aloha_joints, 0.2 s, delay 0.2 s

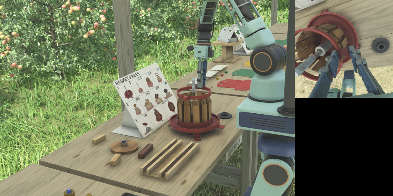R joints 13 31 -32 107 28 57 -60, 401 -239 1009, 0 18 -98, 0 -98 -18, 29. Torso joints 425. Base. Camera -276 1368 1509, 50 -81 -31, -86 -51 -6
[0.226, 0.539, -0.557, 1.864, 0.495, 0.998, -1.048, 0.21, 0.425, 0.000, 0.000, 0.000]

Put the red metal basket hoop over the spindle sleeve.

[0.235, 0.548, -0.549, 1.859, 0.505, 1.002, -1.054, 0.00, 0.425, 0.000, 0.000, 0.000]
